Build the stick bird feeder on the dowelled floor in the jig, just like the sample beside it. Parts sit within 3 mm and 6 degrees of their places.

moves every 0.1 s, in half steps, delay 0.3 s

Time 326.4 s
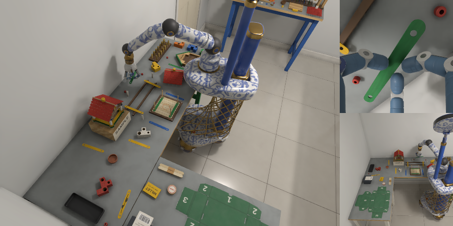C553 R438777540499600500401499513018t500480633i513509632m487509632e505667531

R601486449500450498500
R601486447500450498500
R601488449502452498500
R601488449502452498500
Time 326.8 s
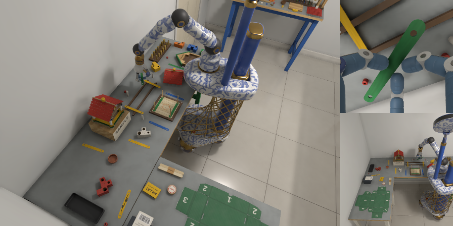C553 R455772530499600500402499481018t500480633i513509632m487509632e514656529

R599486449500450498500
R599486451500450498500
R599488451500452498500
R599490449500452498500
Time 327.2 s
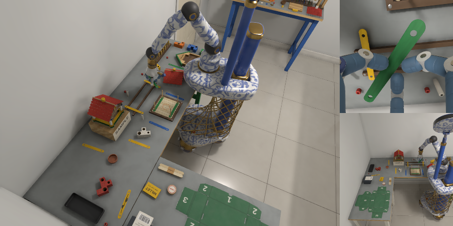C553 R476770519499600500415499448018t500480633i513509632m487509632e527645528

R597492451500452498500
R581502459500458498500
R558518471500466498500
R530524484500478498500
